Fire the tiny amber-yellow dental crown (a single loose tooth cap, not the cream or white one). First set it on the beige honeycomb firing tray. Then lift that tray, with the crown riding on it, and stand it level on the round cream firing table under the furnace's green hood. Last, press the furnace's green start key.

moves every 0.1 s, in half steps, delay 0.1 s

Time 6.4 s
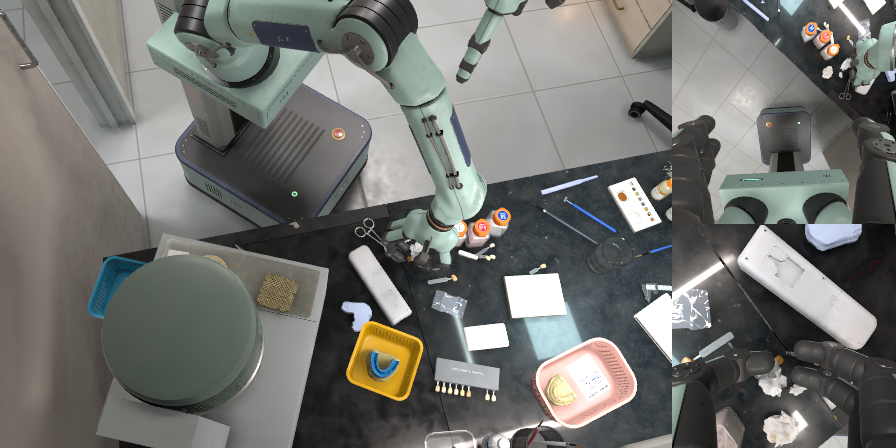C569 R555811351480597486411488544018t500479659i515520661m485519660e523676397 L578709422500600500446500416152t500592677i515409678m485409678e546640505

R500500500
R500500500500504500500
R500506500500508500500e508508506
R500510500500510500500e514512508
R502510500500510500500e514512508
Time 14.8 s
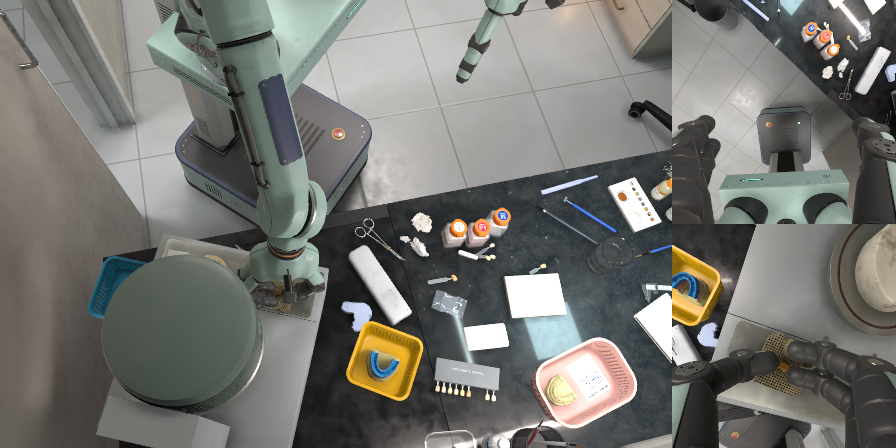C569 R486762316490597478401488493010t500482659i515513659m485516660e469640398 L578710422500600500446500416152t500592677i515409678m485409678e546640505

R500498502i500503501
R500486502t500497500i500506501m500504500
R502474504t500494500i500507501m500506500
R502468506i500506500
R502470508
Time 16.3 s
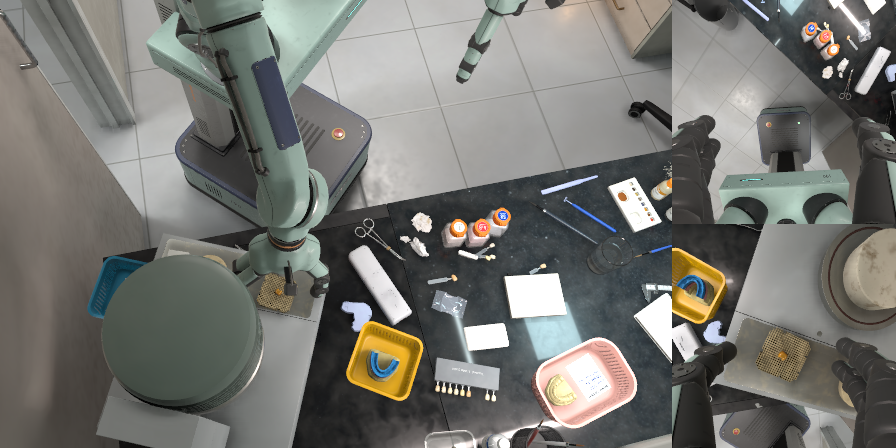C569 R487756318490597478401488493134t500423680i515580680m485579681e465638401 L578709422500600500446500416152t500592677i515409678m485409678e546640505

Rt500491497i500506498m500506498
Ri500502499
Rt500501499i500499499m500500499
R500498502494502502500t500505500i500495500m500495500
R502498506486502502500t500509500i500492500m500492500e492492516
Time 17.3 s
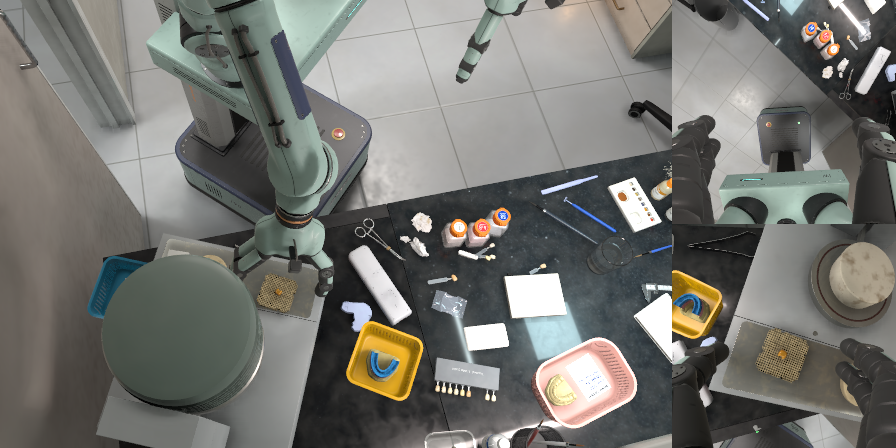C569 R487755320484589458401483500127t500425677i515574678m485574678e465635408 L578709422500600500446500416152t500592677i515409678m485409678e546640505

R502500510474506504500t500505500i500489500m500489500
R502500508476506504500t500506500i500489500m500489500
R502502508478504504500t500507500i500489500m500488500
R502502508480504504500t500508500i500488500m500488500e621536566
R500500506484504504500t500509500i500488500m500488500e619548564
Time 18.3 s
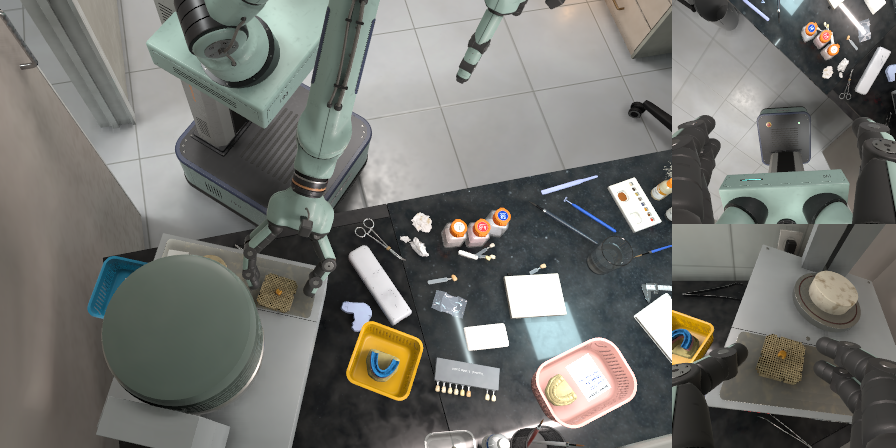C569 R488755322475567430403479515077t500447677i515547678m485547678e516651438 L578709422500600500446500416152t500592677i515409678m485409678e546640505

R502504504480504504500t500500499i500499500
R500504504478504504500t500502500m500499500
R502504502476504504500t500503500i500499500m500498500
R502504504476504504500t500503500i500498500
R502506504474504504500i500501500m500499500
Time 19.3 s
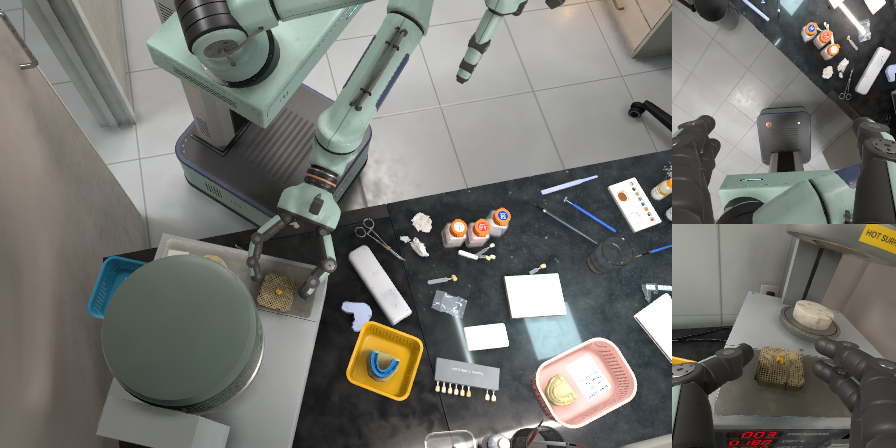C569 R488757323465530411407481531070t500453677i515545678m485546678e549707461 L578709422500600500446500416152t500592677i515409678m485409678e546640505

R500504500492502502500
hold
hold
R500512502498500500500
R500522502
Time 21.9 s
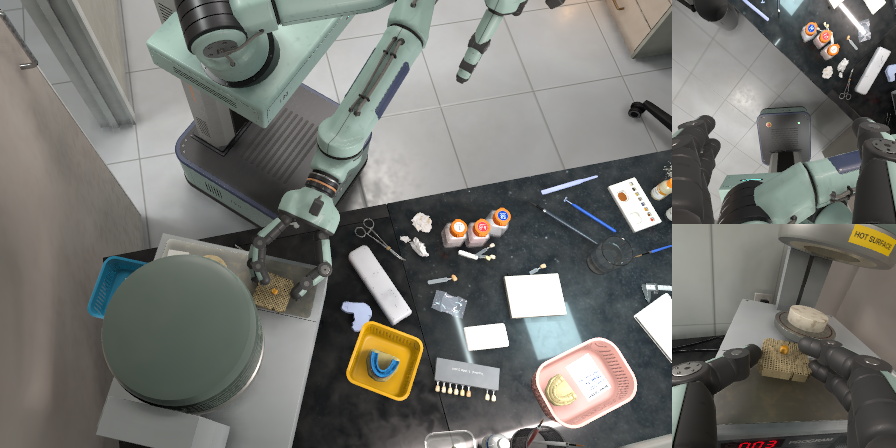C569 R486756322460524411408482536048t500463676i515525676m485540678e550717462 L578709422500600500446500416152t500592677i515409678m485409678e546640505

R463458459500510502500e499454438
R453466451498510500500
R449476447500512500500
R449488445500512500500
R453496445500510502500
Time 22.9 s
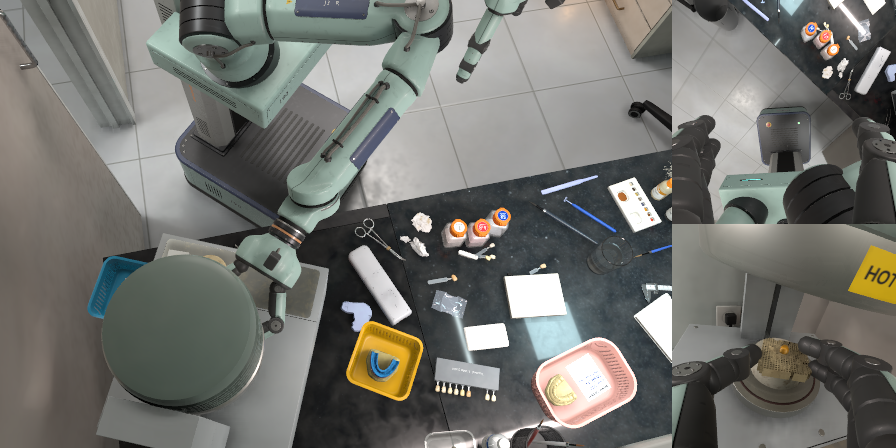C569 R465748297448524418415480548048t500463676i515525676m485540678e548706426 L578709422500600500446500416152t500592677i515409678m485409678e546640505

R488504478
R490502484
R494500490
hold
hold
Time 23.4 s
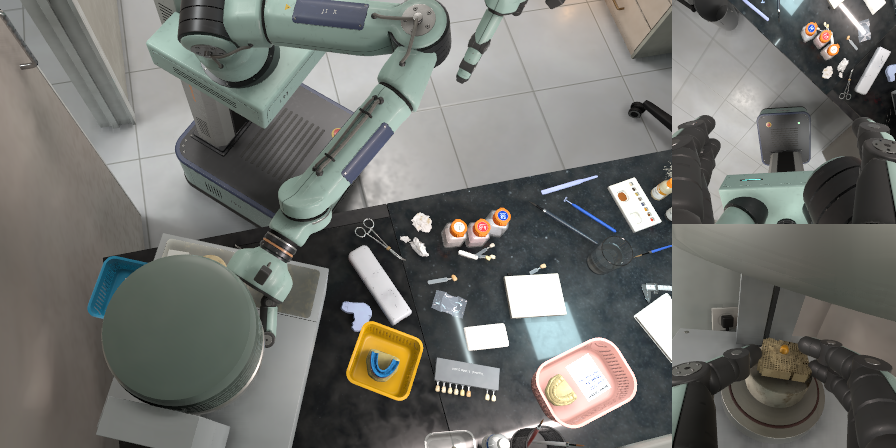C569 R462749292448524418415480548048t500463676i515525676m485540678e547706419 L578709422500600500446500416152t500592677i515409678m485409678e546640505

hold
R500500500
hold
R500504500500500498500
R502506500
R502506500500500498500
R500506500
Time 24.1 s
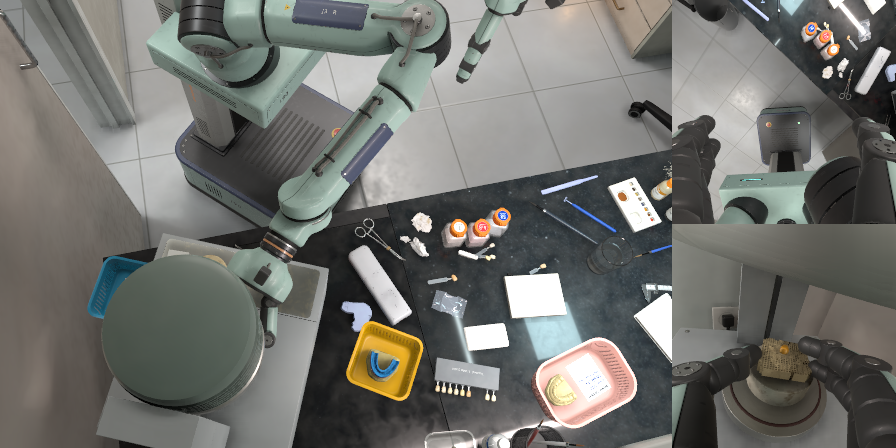C569 R462750292448524418414481548048t500463676i515525676m485540678e547706419 L578709422500600500446500416152t500592677i515409678m485409678e546640505

hold
R500502500t500510499m500487498
Rt500503500m500496500
Rt500499500m500501500
Ri500501500
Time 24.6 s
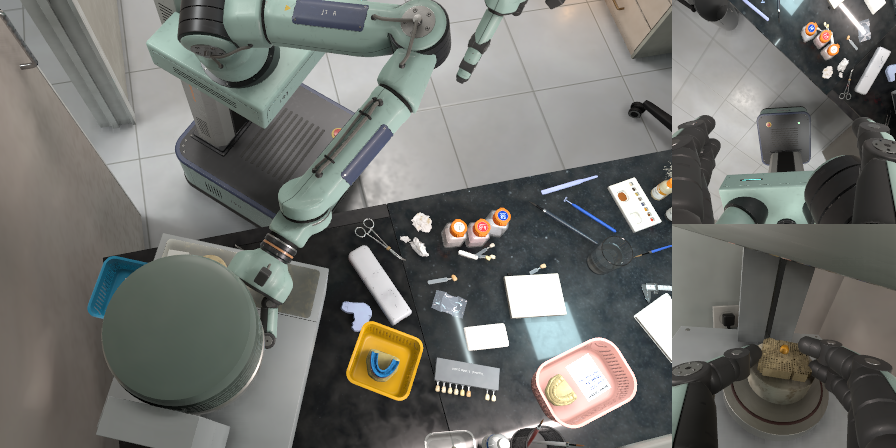C569 R462750292448524418414482548049t500462676i515525676m485541679e547706418 L578709422500600500446500416152t500592677i515409678m485409678e546640505

Rt500499499i500502500
Rt500499500m500500499
Rt500497500i500504500m500502500
Rt500492500i500510501m500507500
Rt500487500i500518502m500510500
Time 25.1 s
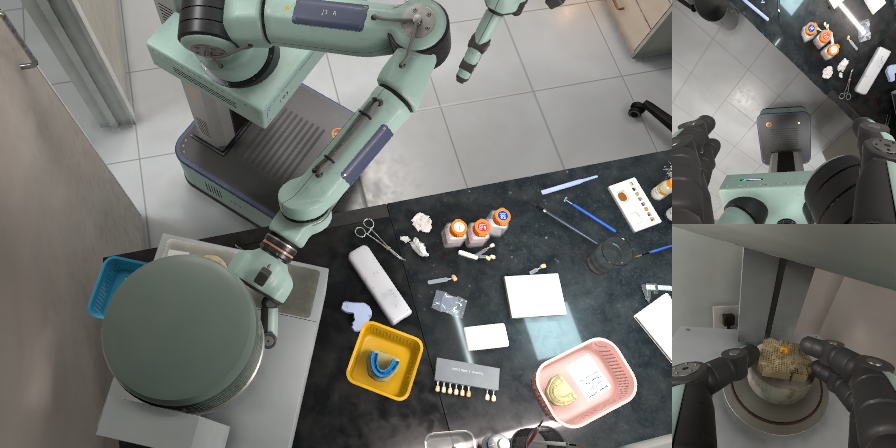C569 R462750292449524418414482548054t500460676i515528676m485543678e547706418 L578709422500600500446500416152t500592677i515409678m485409678e546640505

Rt500490501i500517502m500506500
Rt500496501m500502500
Rt500501500m500498499
Rt500502500m500497500
Ri500502500
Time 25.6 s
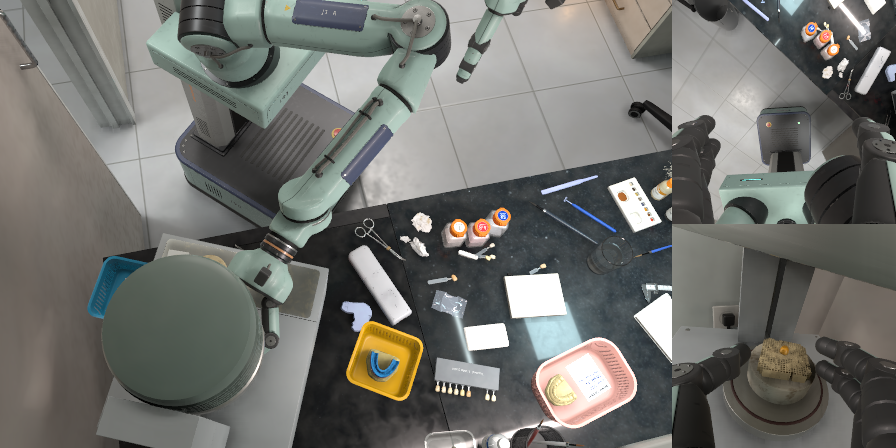C569 R462750292449524418414482548075t500450677i515546678m485549678e547706418 L578709422500600500446500416152t500592677i515409678m485409678e546640505

Ri500501500
hold
hold
R506496514
R514490530
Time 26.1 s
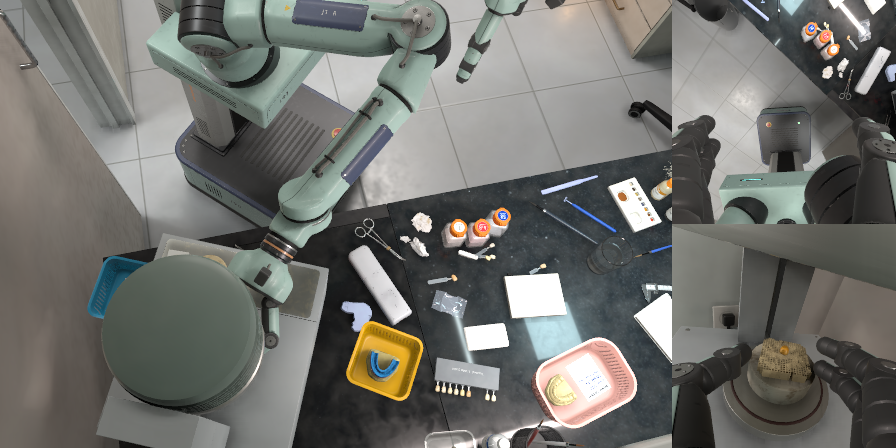C569 R462750292448524418414482548074t500451677i515547678m485548678e547706418 L578710422500600500446500416152t500592677i515409678m485409678e546640505

R525488550
R531490566
R535494581502504498500
R534496593502506496500
R528498600502510492500
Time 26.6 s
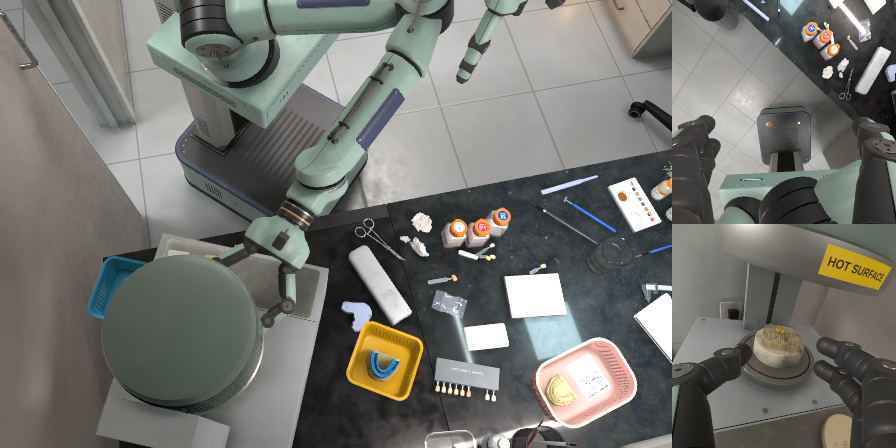C569 R470748309448525418415482549074t500451677i515547678m485548678e550705436 L578710422500600500446500416152t500592677i515409678m485409678e546640505

R524500602504514490500
R522502602506516490500e486496612
R520504602506516490500
R514512602504516488500
R512524600504518488500
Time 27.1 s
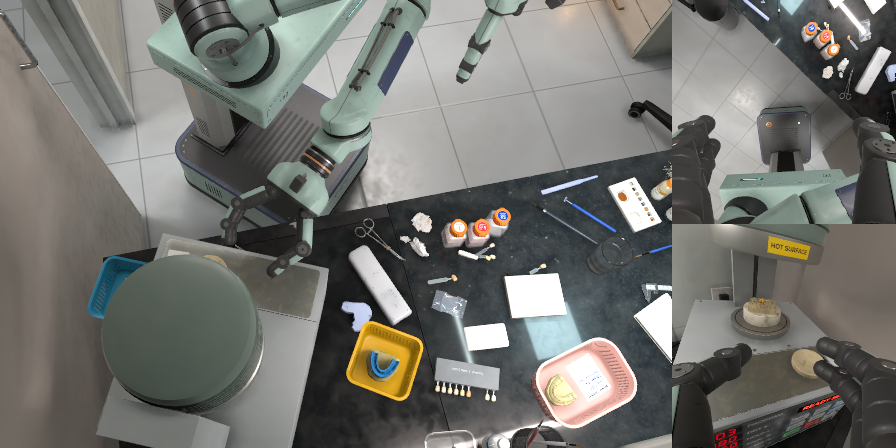C569 R476749336442532426419488558074t500451677i515547678m485548678e547705466 L578709422500600500446500416152t500592677i515409678m485409678e546640505

R503542590506518488500
R495560580506518488500
R487578564506520486500e492512524
R481588550506518488500e502524506
R477594536506516488500e510536488
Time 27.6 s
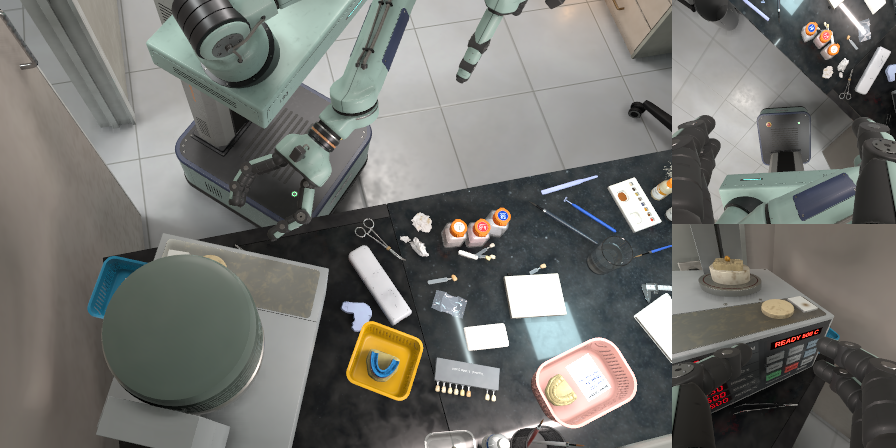C569 R475764358435542436428495570074t500451677i515547678m485548678e542710485 L578709422500600500446500416152t500592677i515409678m485409678e546640505

R472596528506516488500
R472594524506514488500
R472592520506514488500
R470580506504512490500e523516446
R468566491504510492500e525516430
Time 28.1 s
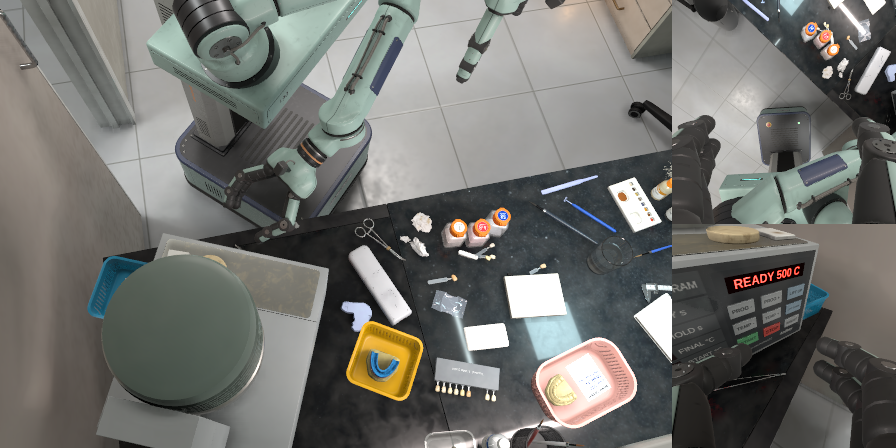C569 R467789365432550447438499578074t500451677i515547678m485548678e545719479 L578709422500600500446500416152t500592677i515409678m485409678e546640505

R468548477e523504418
R472530470502502496500e519492422
R480516474e513486440
R486508480e507488454
Re504490478
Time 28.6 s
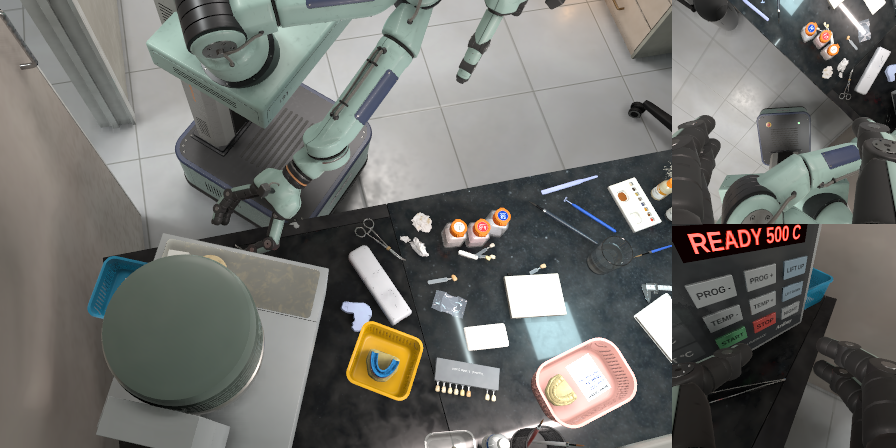C569 R460799359431553450441500581074t500451677i515547678m485548678e551721461 L578710422500600500446500416152t500592677i515409678m485409678e546640505

R498500496
hold
hold
hold
R500500496
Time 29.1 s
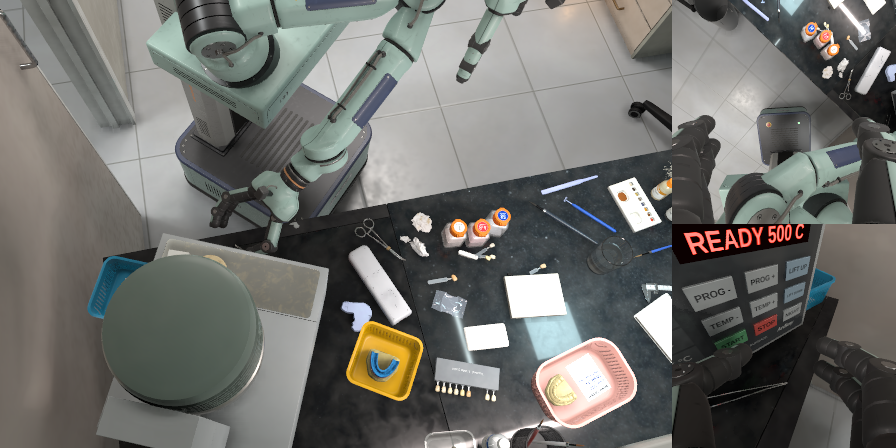C569 R459799358432553450441500581074t500451677i515547678m485548678e551720458 L578709422500600500446500416152t500592677i515409678m485409678e546640505

R502500492
R500502490
R500500492
R500500494
R498500494
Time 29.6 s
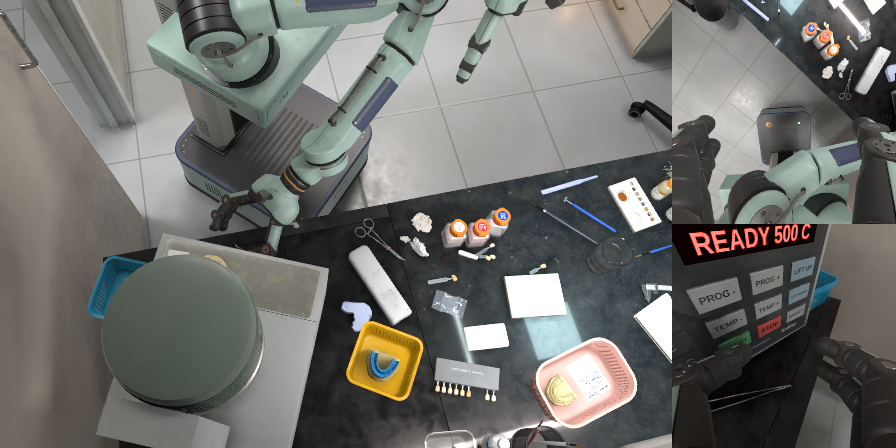C569 R459799356432553450441500581073t500451677i515547678m485548678e551720456 L578710422500600500446500416152t500592677i515409678m485409678e546640505

R498500494
R498500494
R500500500
R498500502t500497500
Rt500496500
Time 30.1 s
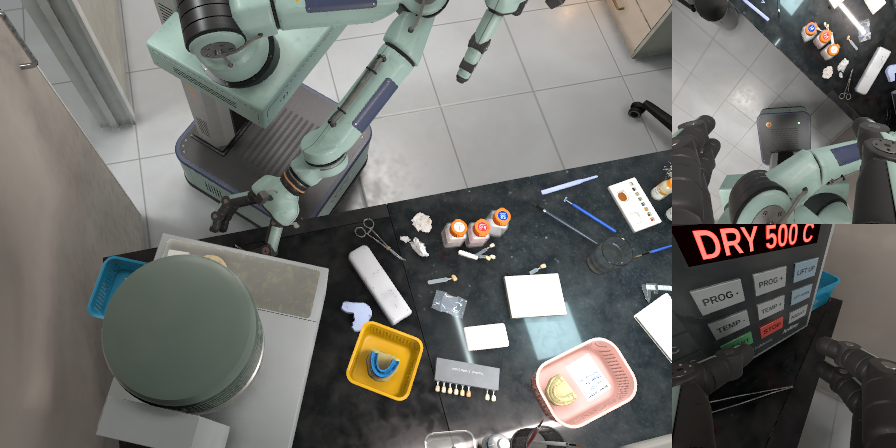C569 R459799356432553450440500580072t500453676i515547678m485548678e552720455 L578709422500600500446500416152t500592677i515409678m485409678e546640505

hold
hold
Rt500497501
R500500504
R502500510
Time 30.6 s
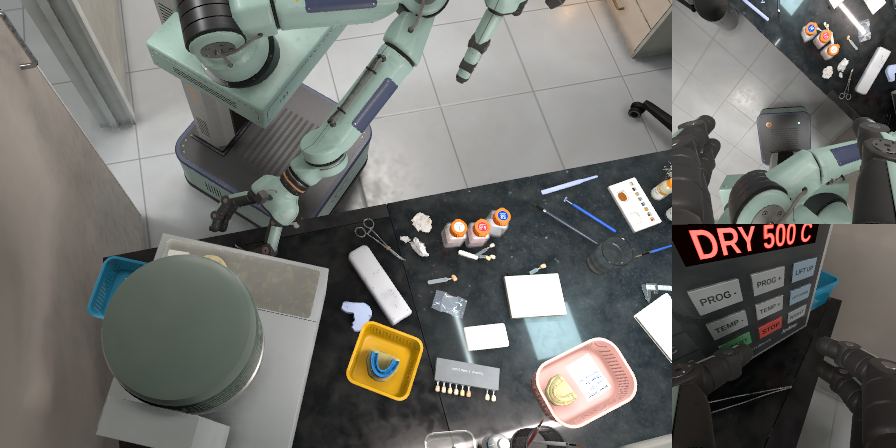C569 R459799356432553450441500580073t500451677i515547678m485548678e552720455 L578709422500600500446500416152t500592677i515409678m485409678e546640505

R504500516t500497500
R504500522t500499500
R502500518t500501500
Rt500502500
R500500502500500500500
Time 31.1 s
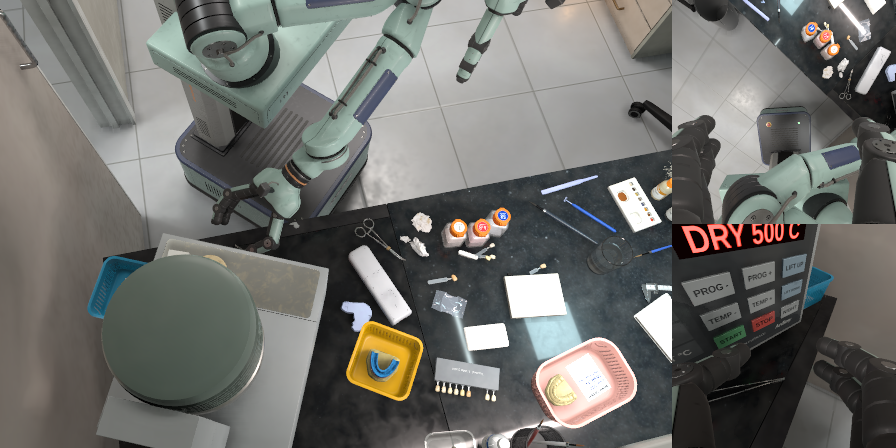C569 R460799360432553450441500580076t500449677i515547678m485548678e551721461 L578709422500600500446500416152t500592677i515409678m485409678e546640505

hold
hold
hold
hold
R522488522
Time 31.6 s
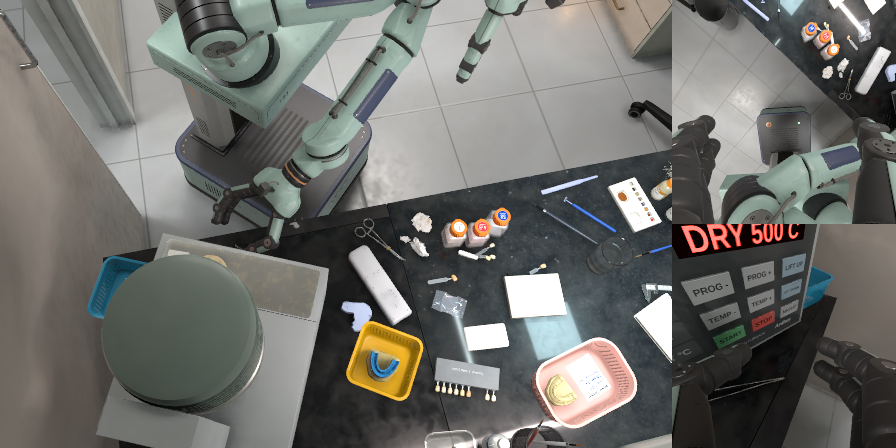C569 R460799360432553450441500580075t500450677i515547678m485548678e551721461 L578710422500600500446500416152t500592677i515409678m485409678e546640505

R545476543
R559468557
R561468557
R553472547
R539478535e471494556
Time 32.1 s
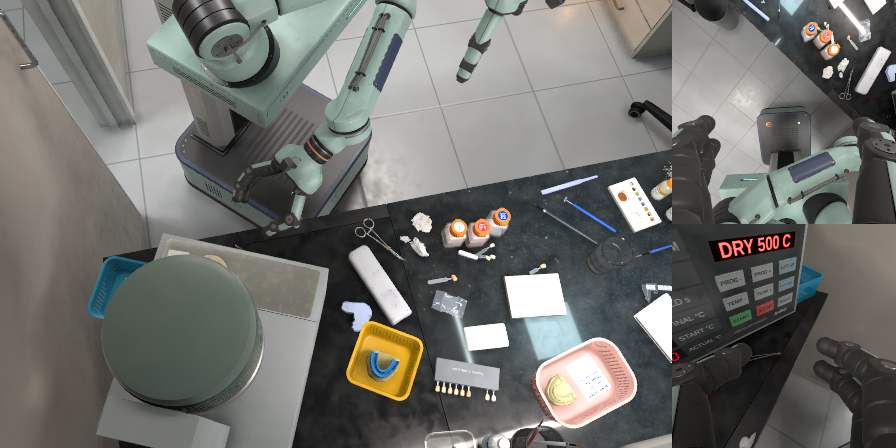C569 R473792372432553449440500580074t500450677i515547678m485548678e543724485 L578709422500600500446500416152t500592677i515409678m485409678e546640505

R520488520
hold
hold
hold
hold
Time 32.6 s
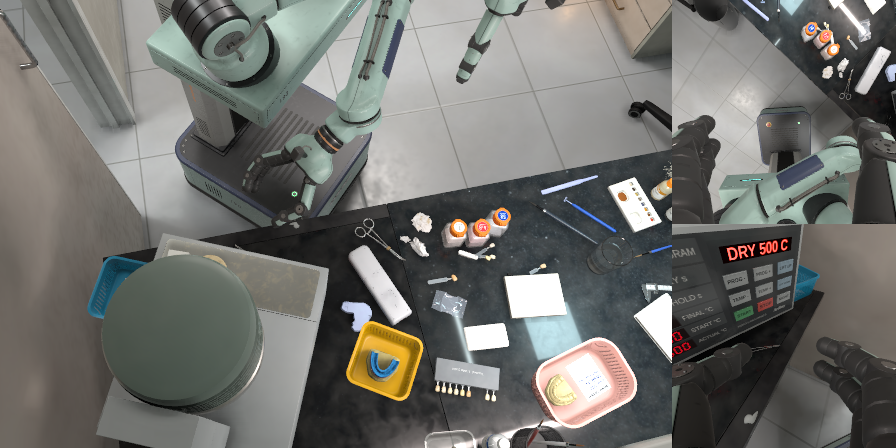C569 R476790375432553450441500580074t500450677i515547678m485548678e539724493 L578710422500600500446500416152t500592677i515409678m485409678e546639505

hold
hold
hold
hold
hold
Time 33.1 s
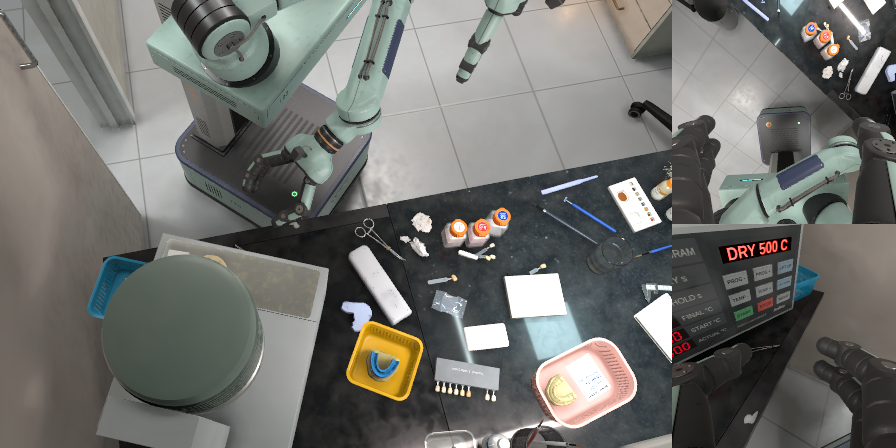C569 R476790375432553450441500580074t500450677i515547678m485548678e539724493 L578709422500600500446500416152t500592677i515409678m485409678e546639505

hold
hold
hold
hold
hold
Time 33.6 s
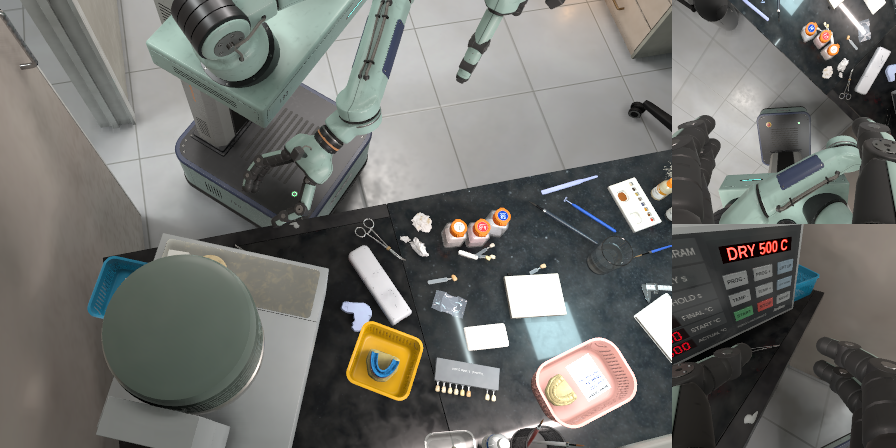C569 R476790375432553450441500580074t500450677i515547678m485548678e539724493 L578709422500600500446500416152t500592677i515409678m485409678e546639505

hold
hold
hold
hold
hold
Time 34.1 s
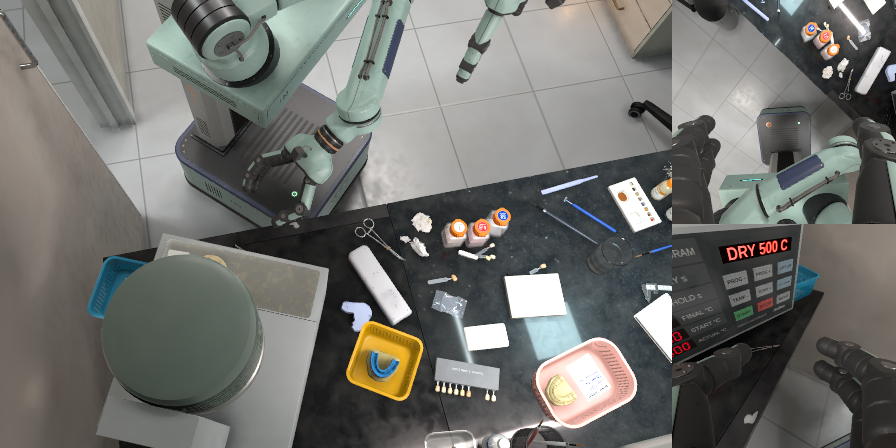C569 R476790375432553450441500580074t500450677i515547678m485548678e539724493 L578710422500600500446500416152t500592677i515409678m485409678e546639505

hold
hold
hold
hold
hold
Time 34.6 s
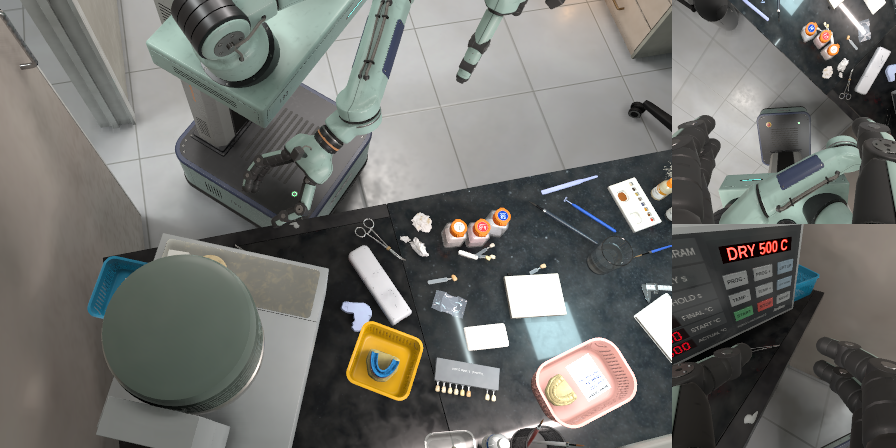C569 R476790375432553450441500580074t500450677i515547678m485548678e539724493 L578709422500600500446500416152t500592677i515409678m485409678e546639505

done
